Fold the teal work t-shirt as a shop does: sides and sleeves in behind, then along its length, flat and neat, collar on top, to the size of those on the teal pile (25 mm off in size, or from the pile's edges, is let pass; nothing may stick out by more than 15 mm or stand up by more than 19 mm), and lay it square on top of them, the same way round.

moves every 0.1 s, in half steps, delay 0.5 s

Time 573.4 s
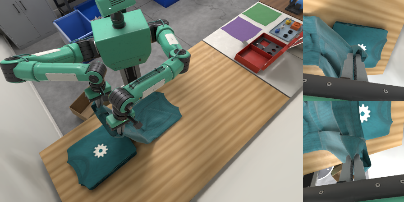C559 R416690361478596483426472439004e337640384 L448688324479596482426472439004e517660403

R500504500
L500500502
hold
hold
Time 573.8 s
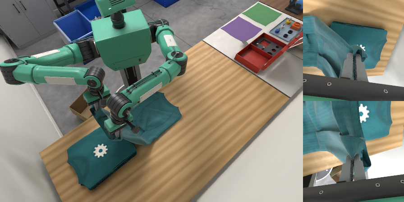C559 R414695359478596483426472439004e335642384 L445693322478596482426472439004e514663402

hold
hold
hold
R502498504 L504496504
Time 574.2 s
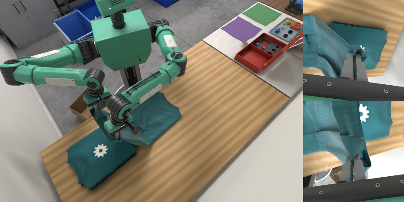C559 R413696358478596482426472439004e334643383 L445694321478596482426472439004e513664402

R508498508 L510496509
R517498515 L517498517500500502500e524498505
R529498524498500502500 L529498526
R536498530 L538498530498500504500
R540500536496500502500 L544500537496500504500
R544504539496500504500 L546504539496500504500
R546512539496500504500 L546512539498502504500
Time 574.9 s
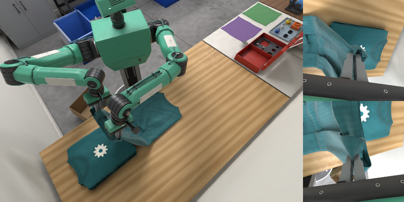C559 R414696359478596482426472439004e334643383 L445694322478596482426472439004e514664402

R546520539498500504500e559482487 L548520539498502506500e571520524
R544524539498500504500 L546526539498500506500
R542526538496500506500 L544528539496500504500
R540530536 L542532537496500504500
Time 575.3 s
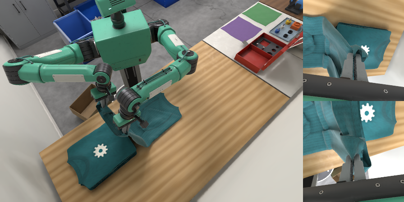C559 R422696365476595480426469440004e341641381 L453695329476595480426469440004e527664405

R538532532498500504500 L540534534498500504500
R538536532498500504500 L538538532498500504500
R536538532498500502500 L536540532e545526527
R536540532496500502500 L536540530498500502500e546526531
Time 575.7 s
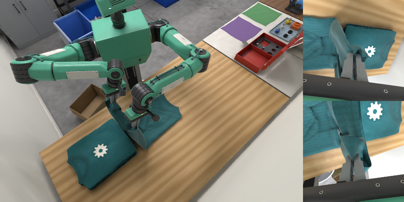C559 R431701373473594478427465441004e353637379 L463700337472594478427465441004e542668410

R534540532496500504500 L534540530498500504500e546528533
R534540532 L536542530498500504500
R534540530498500502500 L536542530498500504500
R532542530498500502500 L532542530
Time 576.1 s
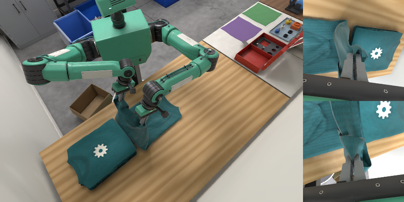C559 R440709380470592476428462442004e366636376 L472708343470592476428461442004e555675416

R532542530498500504500 L532542530498500502500
R532542530 L532542530498500504500
R532542530498500502500 L534542530498500504500
R532542528496500502500e566516508 L532542530498500502500
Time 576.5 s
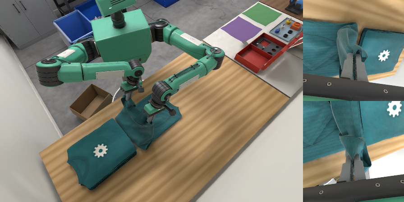C559 R448718386468591474429459442004e380638374 L480717350468591474430459442004e565680423

R532542528496500504500 L532542528498500502500
R532540530 L532542528496500504500e533524546
R532540530498500502500 L532542528
R530540528496500504500 L532540530498500504500
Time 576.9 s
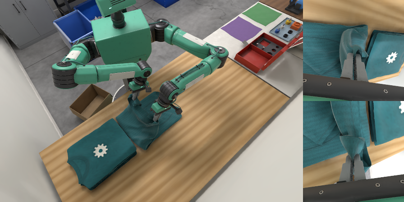C559 R455727392466590473430457443004e394641374 L487727356465590473431456443004e573687431

R530540528496500506500 L532542530496500506500
R532540530496498506500 L532542530496500506500
R532538530496498504500 L532540530496500504500
R528534528496500504500 L529536526496500504500
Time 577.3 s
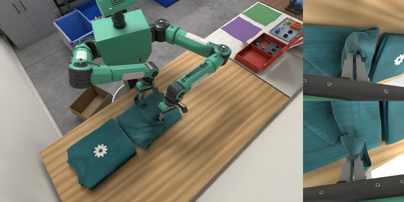C559 R463737398464589471431454444004e408645376 L495736362463588470432453444004e581693441

R525530523 L525530521496500504500
R519522517498500502500 L519522517
R511516513 L511514513498500502500
R504506506498500500500 L504506506
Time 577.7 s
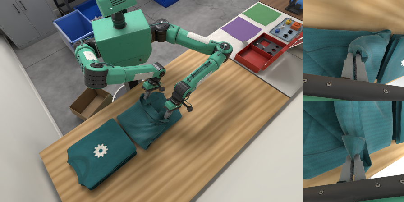C559 R471746404460586468434449445004e422652379 L502746368460586468434449445004e587698452

R500500502
hold
L498498502
hold
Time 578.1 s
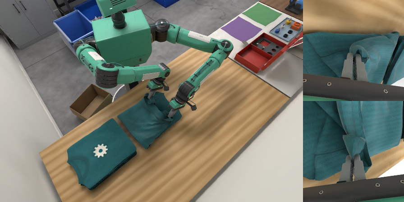C559 R476752409458584466435446447004e432657383 L508752372458584466435446447004e590702461

hold
hold
hold
hold
R494500500 L494498500
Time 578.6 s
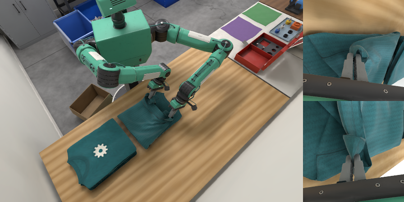C559 R476752409458584466435446447004e434658383 L508753373458584466435445447004e591702462

hold
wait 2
R498498502
hold
R498500502 L498500502
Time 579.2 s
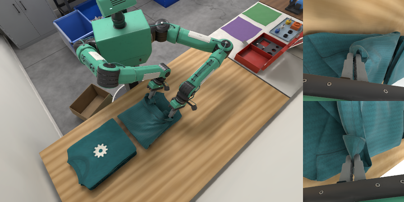C559 R476753409458584466435446447004e434658383 L508753373458584466435445447004e591702462

R502502504498500502500 L500502504
R506506508 L504508506498500502500
R507510510498500502500 L508512508
R507514510498500502500 L507514510498500502500
R507516510498500504500e520530503 L508516508498500504500e505502518
R509518511e516540497 L508520508
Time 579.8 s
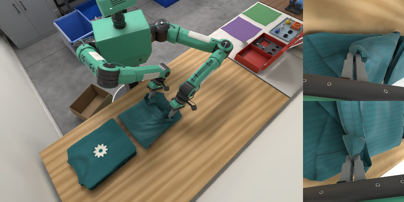C559 R476753409458584466435446447004e434658383 L508753373458584466435445447004e591702462

R508518508498500502500e512536497 L508520508498500502500
R506518508e514530503 L506520508498500502500
R506516506498500502500e514522505 L504516506
R504512506 L502512506
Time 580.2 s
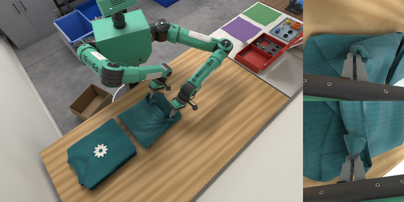C559 R478755411456583464436444448004e437660385 L509756374456583464436444448004e592704465

R500508504 L500508504
R498504502 L498504502
L498500500498500500500
hold
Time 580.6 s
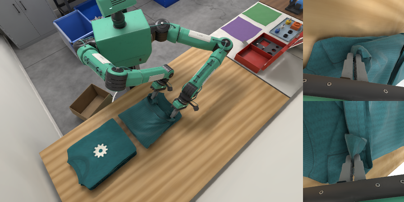C559 R480760413455581463437442449004e440667385 L511761376455581463437442449004e593705468

hold
hold
R500498502500500500510 L498496502500500500510
R500496504500500500520 L500496504500500500520
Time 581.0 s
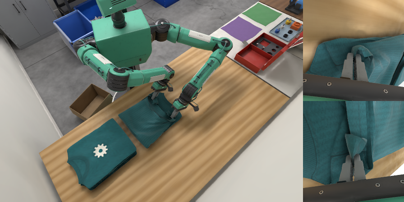C559 R481761413454581463437441449004e442669386 L512763376455581463437442449004e593705469

R502496504 L502494504
R502494506498500500510 L504494506500500500510
R504492506 L506492506
R508492508500500500506 L508492508500500500506
R511488511 L509488511
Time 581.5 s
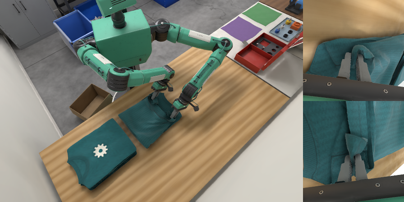C559 R481761413454581463437441449019e442669386 L512762376454581463437441449022e593706469

R513484515 L513482515
R517476517 L517474517
R517472517 L517470517
R509480511 L509480511
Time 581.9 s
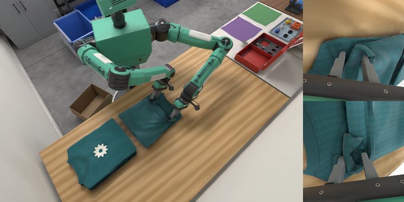C559 R482760414454581463437441449040e443668387 L513761377454581463437441449040e593705471

R502490504
hold
hold
hold
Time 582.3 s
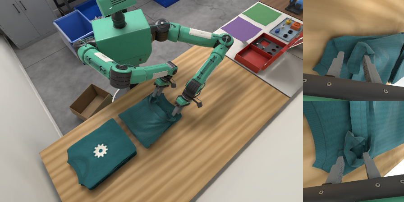C559 R486756417454581463437441449040e445667389 L517757380454581463437441449040e595703475

L498498504
hold
R498498502500500498500 L498494502502500498500
R498494502502500494500 L498490500504500494500
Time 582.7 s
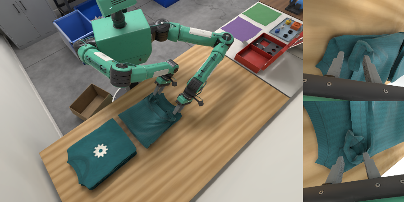C559 R487755418454581463437441449040e446666390 L518756381454581463437441449040e595702477

R498486500506500492500 L496486500506500492500
R496482500511500489500 L496480500509500488500
R496478502513500485500 L498474502511500485500
R496474500513500483500 L498470502513500483500
R498472500515500483500 L498468502515500481500
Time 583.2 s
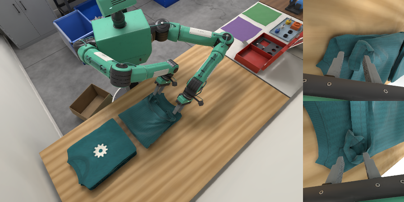C559 R487755418454581463437441449040e446666390 L518756381454581463437442449040e595702477

R498470502515500483500 L498468500515500481500
R496472502513500483500 L498470500513500483500
R496476502513500485500 L496474502511500485500
R498480502511500489500 L496478502509500488500
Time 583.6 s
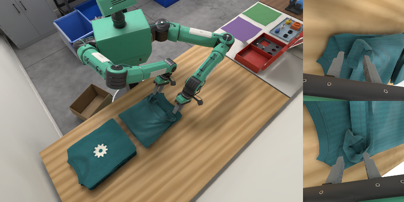C559 R487751418461587469433450445040e440664385 L518752381461587469433450445040e594699472

R500484502507500490500 L498484502507500490500e493482480
L500488502504500494500
R498496502502500498500
hold
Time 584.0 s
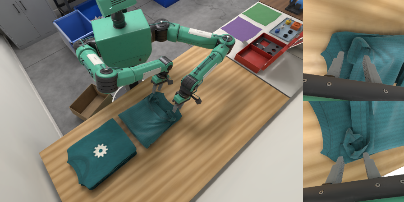C559 R486745418474594478427466441040e430662379 L518746381473594478427466441040e592695463

hold
hold
R492500496500500498468 L490500497502500498468
R486500491 L484500493
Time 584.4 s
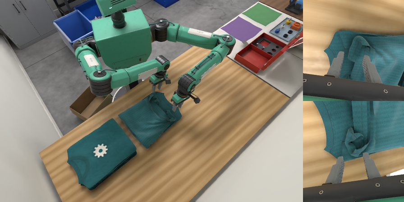C559 R486742418480597483425474439040e425661376 L518742381480597483425474439040e590691459

R479502485504500496500 L477502487502502496500
R475504483504500494500 L471504484504502494500
R469506478506500492500 L465506482506500492500
R467508476506500492500 L461506478507500490500
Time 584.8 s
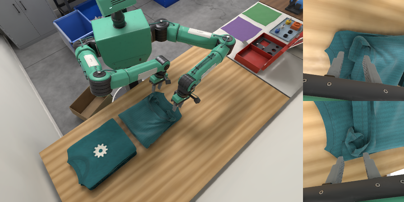C559 R486742418480597484425474439040e425661376 L518742381480597484425474439040e590691459

R465510474506500492500 L461508478507500490500
R465512474506500492500 L461512478506500492500
R467514474506500492500 L463514478504500492500
R467514476506500492500 L463514478506500492500e461496448
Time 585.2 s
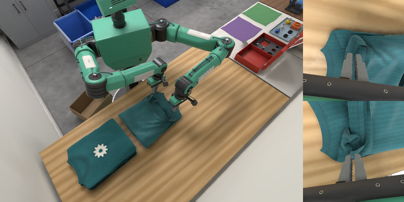C559 R483743414483597486424478439007e419662373 L514743378482597486424478439006e587691452

R465516474507500490500 L461514476507500490500
R464518472509500488500 L457516475507500488500
R462520472509500490500 L459520476507500488500
R465522474509500490500 L463524478509500490500
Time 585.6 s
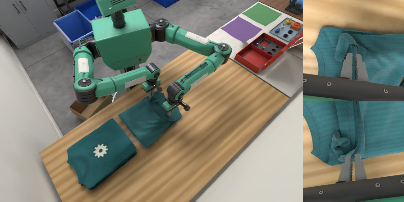C559 R476745408489599491423485438007e407665367 L506745373489599492423486438006e580691440

R477526485507500490500 L475528485508500492500
R486530493504500492500 L486530493504500492500
R496530498 L496532500
R500530502 L500532502
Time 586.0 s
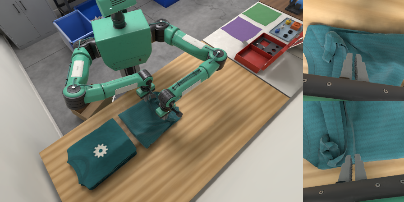C559 R469749402496600496423494437007e392669363 L498749368496600497422494438006e571690429

R500524502 L500526502500500500500
R500516502 L498520502
R498508502
hold
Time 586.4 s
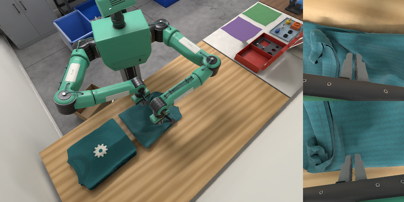C559 R464755398502600501422503437007e381675361 L492755364502600502422503438006e563692421

hold
hold
hold
hold
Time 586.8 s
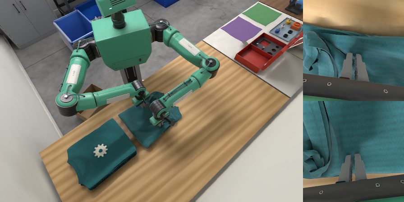C559 R464761398503600501422503437007e382679361 L492762364503600503422504438006e562696421

L500498502
R502498502 L502498502
hold
hold
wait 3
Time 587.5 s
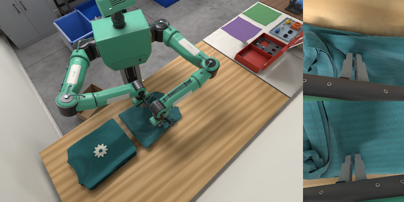C559 R464761398503600501422503437007e381679361 L492762364503600502422504438006e562696421

R498500502 L498500502
L498502502
R500502500
R500502500 L500502502
R500502502 L500502502
R498502502 L500502502
R498502502 L500502500
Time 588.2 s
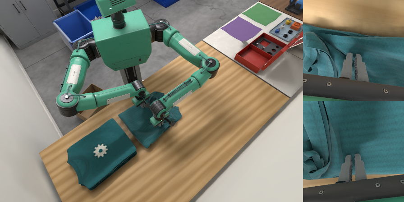C559 R464761398503600501422503437007e382679361 L492762364503600502422504438006e562696421

R500502502502500500497 L500502502
R500502502 L498502502
R500502502500500500508 L498502502
L500502502
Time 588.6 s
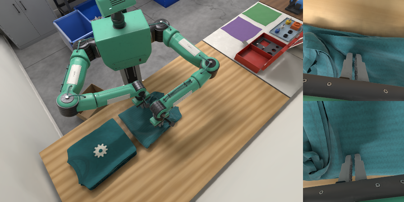C559 R464762398503600501422503437007e382680361 L493763364503600502422504438006e562696421

R498502502 L500502502
L500502502
R498502502 L498502502
L498502502
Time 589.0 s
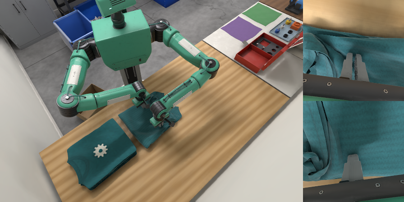C559 R464763398502600502422503437000e382681361 L493764364503600502422504438006e562697421

R500502502 L500502502
L500502502
R500502502 L500502502
hold
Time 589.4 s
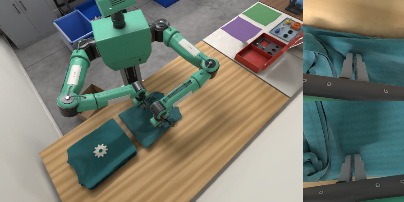C559 R464763398502600502422503437006e382681361 L493764364503600502422504438006e562697421

hold
hold
hold
hold
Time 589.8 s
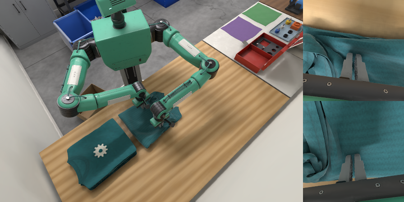C559 R464764398502600502422503437006e382681361 L493765364503600502422504438006e562698421

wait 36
L498500502
R500502502500500500510 L500502502500500500510
R502502506 L504502504
R506500508500500500522 L508500508500500500516
R509498511 L509498511
R511498511500500500534 L509498511500500500512
R509498511 L509498511
R509498511500500500525 L509498511500500500512
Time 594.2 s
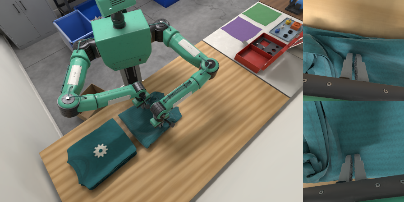C559 R464764398502600502422503437006e382682361 L493766364503600502422504438012e562698421

R510498509 L509498511
R510498509500500498512 L509498511500500500512
R509500511 L511498511
R509500511498500500512 L510498509500500500512
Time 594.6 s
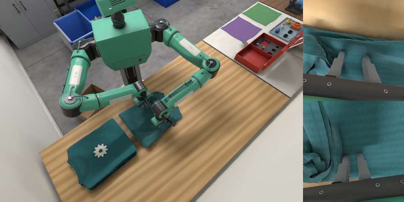C559 R466764400502600502422503437027e385682361 L495766366503600502422504438040e564698422

R511498511 L510498509
R511498511500500500512 L511498511500500500512
R509498511 L511498511
R509498511500500500511 L509498511500500500511
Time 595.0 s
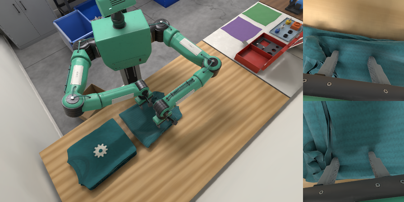C559 R468764401503600502422504437064e387682361 L497766367503600502422504438064e566698424

R509498511 L507498510
R508498508500500500510 L508498508500500500510
R508498508 L510500509
R508500508 L508500508
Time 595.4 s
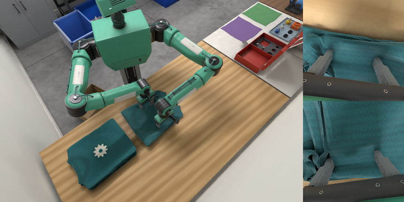C559 R471764403503600502422503437087e391682361 L499765369502600502422503437088e568698427

L504498506
hold
R498498502
hold
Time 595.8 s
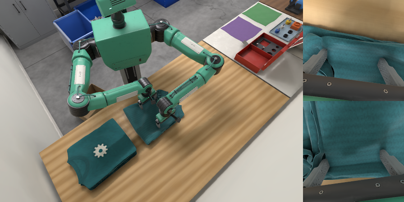C559 R473764405502600502422503437108e394683362 L501765371502600502422503437108e570698429

hold
hold
R498492500500500498490 L498492500500500498490
R494484498500500498490 L496484498500500498490
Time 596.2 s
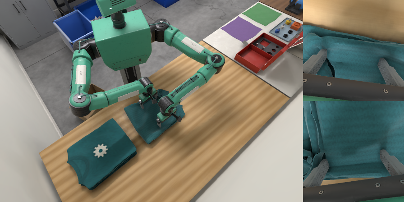C559 R474764406502600502422503437108e395683362 L503765372502600502422503438108e571698430

R492476498500500500490 L494474498
R492470498 L492466498498498500500e494482494
R496464500500500500503 L494460500e496476496
R498462502498500500460 L498458502496500500460
R500462504496500502460 L504458506496500502460
